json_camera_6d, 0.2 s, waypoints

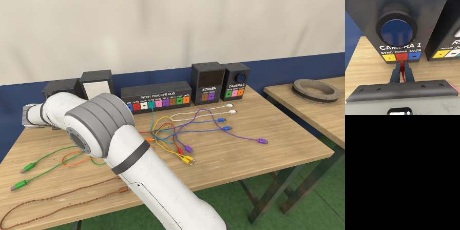R -475 21 742, -19 8 98, 97 -16 20, 12. Base. Head -12 38. Camera 530, 0 -79 -61
{"arm": {"position": [-0.475, 0.021, 0.742], "rotation": [-0.169, -0.985, 0.044, 0.967, -0.157, 0.201], "gripper": 0.012}, "base": [0.000, 0.000, 0.000], "head": [-0.202, 0.659]}

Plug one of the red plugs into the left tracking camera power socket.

{"arm": {"position": [-0.479, 0.013, 0.749], "rotation": [-0.161, -0.986, 0.047, 0.970, -0.149, 0.191], "gripper": 0.000}, "base": [0.000, 0.000, -0.001], "head": [-0.187, 0.665]}
